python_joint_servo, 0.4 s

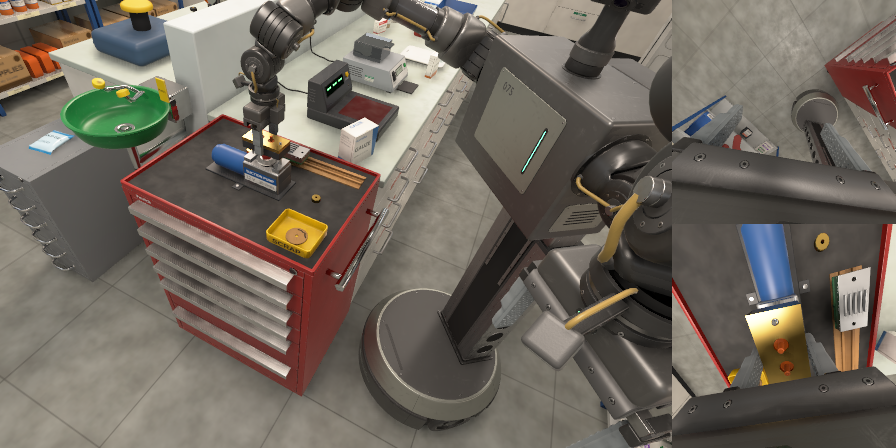R joints 113 21 -125 79 -68 26 4, 615 -246 1022, 0 0 -100, -61 -79 0, 54. L joints -13 141 19 99 -78 48 119, 421 477 1255, 0 0 -100, 0 -100 0, 110. Torso joints 753. Camera 664 564 1576, -22 -66 -72, -97 21 10
right.servo_j([1.971, 0.361, -2.176, 1.371, -1.195, 0.451, 0.068])
right.gripper.move(0.054)
left.servo_j([-0.229, 2.458, 0.334, 1.731, -1.369, 0.839, 2.085])
left.gripper.move(0.110)
torso.move(0.753)

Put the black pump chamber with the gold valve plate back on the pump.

right.servo_j([1.963, 0.358, -2.194, 1.376, -1.168, 0.445, 0.080])
right.gripper.move(0.044)
left.servo_j([-0.227, 2.458, 0.333, 1.733, -1.370, 0.839, 2.085])
